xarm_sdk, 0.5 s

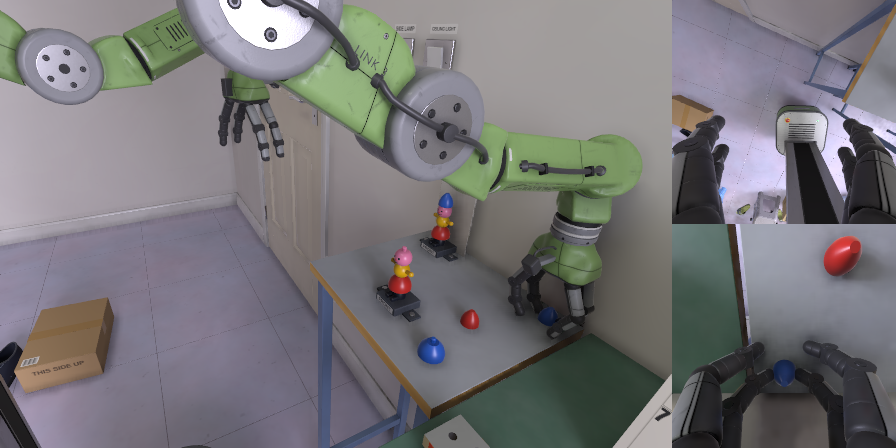R 565 -423 838, 0 0 -100, 32 95 0, 42, tips 18 -29 147, 18 29 147, -18 19 149, -18 -19 149. L 429 164 1029, 0 0 -100, 0 -100 0, 126, tips 18 74 147, 18 -74 147, -18 -74 147, -18 74 147. Base. Camera -18 -484 1243, 66 59 -46, 68 -74 2
right.set_servo_cartesian([565.4, -423.3, 838.3, -179.9, 0.1, 161.3])
right.set_gripper_position(281)
right.move_thumb(18.2, -28.7, 146.8)
right.move_index(18.4, 29.0, 146.9)
right.move_middle(-18.4, 19.1, 148.6)
right.move_ring(-18.4, -19.1, 148.6)
left.set_servo_cartesian([428.5, 164.2, 1028.7, -180.0, 0.1, 0.0])
left.set_gripper_position(850)
left.move_thumb(18.4, 74.0, 146.6)
left.move_index(18.4, -74.1, 146.5)
left.move_middle(-18.4, -74.1, 146.5)
left.move_ring(-18.4, 74.1, 146.5)
base.move(0.0, 0.0, 0.0)

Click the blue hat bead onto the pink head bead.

right.set_servo_cartesian([561.1, -417.8, 879.3, -179.9, -0.1, 161.3])
right.move_thumb(18.2, -29.1, 147.0)
right.move_index(18.4, 29.1, 146.9)
right.move_middle(-18.4, 5.0, 144.3)
right.move_ring(-18.4, -4.8, 144.4)
left.set_servo_cartesian([428.9, 163.9, 1028.6, -180.0, 0.1, 0.0])
base.move(-0.2, 0.0, 0.0)
